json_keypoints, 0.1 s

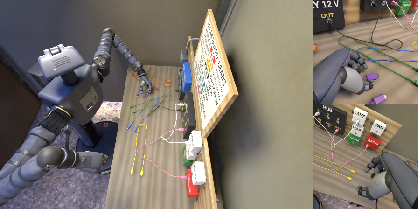R 387 -286 362, -7 25 -97, 96 26 0, 24, tips 15 20 125, 15 74 125, 6 43 74, -10 40 66, -22 39 59. L 316 359 32, 5 -66 -75, -100 -9 1, 17, tips 15 -24 124, 16 -70 125, 6 -43 74, -10 -40 66, -21 -39 59. Base. Camera 666 -411 1116, -17 54 -83, 93 36 5
{"right": {"points": [395.1, -316.1, 477.6, 365.8, -291.6, 361.7, 407.9, -280.1, 361.8], "thumb": [14.9, 20.0, 124.6], "index": [14.7, 74.2, 125.2], "middle": [6.0, 43.3, 74.1], "ring": [-9.7, 40.0, 65.8], "little": [-21.7, 39.5, 59.1]}, "left": {"points": [310.1, 437.8, 122.2, 297.7, 357.5, 32.0, 334.7, 360.9, 31.5], "thumb": [15.4, -24.5, 124.5], "index": [15.5, -69.9, 125.0], "middle": [6.0, -43.4, 73.8], "ring": [-10.0, -40.1, 65.8], "little": [-21.5, -38.8, 59.2]}, "base": [0.0, 0.0, 0.000]}

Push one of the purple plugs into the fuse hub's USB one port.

{"right": {"points": [395.1, -316.0, 477.2, 365.8, -291.3, 361.4, 408.0, -279.9, 361.4], "thumb": [14.8, 20.1, 124.6], "index": [14.4, 73.9, 125.2], "middle": [5.7, 43.8, 74.0], "ring": [-9.7, 40.0, 65.6], "little": [-21.2, 39.5, 58.6]}, "left": {"points": [311.1, 427.1, 105.2, 300.0, 346.9, 14.9, 334.8, 350.2, 14.5], "thumb": [15.3, -25.3, 124.8], "index": [15.5, -68.1, 125.3], "middle": [6.0, -43.3, 74.7], "ring": [-10.0, -40.1, 66.8], "little": [-21.4, -39.4, 59.0]}}
